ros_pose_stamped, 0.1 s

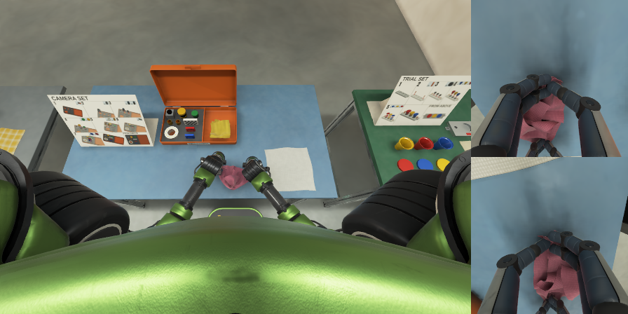R 351 -79 16, -8 1 -100, -99 10 8, 0, tips 0 -7 143, 12 6 145, -12 6 145. L 382 87 16, -3 0 -100, 98 -21 -3, 0, tips 0 5 143, 12 -6 145, -12 -3 144. Base. Head 0 69. Camera 87 0 953, 36 0 -93, 0 -100 0
right_pose: {position: {x: 0.3511, y: -0.0787, z: 0.0155}, orientation: {x: 0.669, y: -0.742, z: -0.032, w: 0.026}}
right_gripper: {position: 0.0000}
right_thumb: {thumb_x: 0.0000, thumb_y: -0.0071, thumb_z: 0.1427}
right_index: {index_x: 0.0115, index_y: 0.0063, index_z: 0.1448}
right_middle: {middle_x: -0.0115, middle_y: 0.0057, middle_z: 0.1447}
left_pose: {position: {x: 0.3820, y: 0.0868, z: 0.0162}, orientation: {x: -0.776, y: -0.630, z: 0.013, w: 0.010}}
left_gripper: {position: 0.0000}
left_thumb: {thumb_x: 0.0000, thumb_y: 0.0052, thumb_z: 0.1426}
left_index: {index_x: 0.0115, index_y: -0.0057, index_z: 0.1450}
left_middle: {middle_x: -0.0115, middle_y: -0.0034, middle_z: 0.1441}
base: {forward: 0.0000, left: 0.0000, turn_left: 0.000}
head: {pan: 0.000, tilt: 1.199}

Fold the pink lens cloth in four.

right_pose: {position: {x: 0.3518, y: -0.0788, z: 0.0172}, orientation: {x: 0.669, y: -0.743, z: -0.026, w: 0.026}}
right_gripper: {position: 0.0002}
right_thumb: {thumb_x: 0.0000, thumb_y: -0.0002, thumb_z: 0.1397}
right_index: {index_x: 0.0115, index_y: 0.0004, index_z: 0.1427}
right_middle: {middle_x: -0.0115, middle_y: 0.0000, middle_z: 0.1424}
left_pose: {position: {x: 0.3817, y: 0.0878, z: 0.0177}, orientation: {x: -0.774, y: -0.634, z: 0.010, w: 0.008}}
left_thumb: {thumb_x: 0.0000, thumb_y: -0.0005, thumb_z: 0.1401}
left_index: {index_x: 0.0115, index_y: 0.0004, index_z: 0.1427}
left_middle: {middle_x: -0.0115, middle_y: 0.0014, middle_z: 0.1422}
base: {forward: 0.0000, left: -0.0001, turn_left: 0.000}
head: {pan: 0.000, tilt: 1.197}
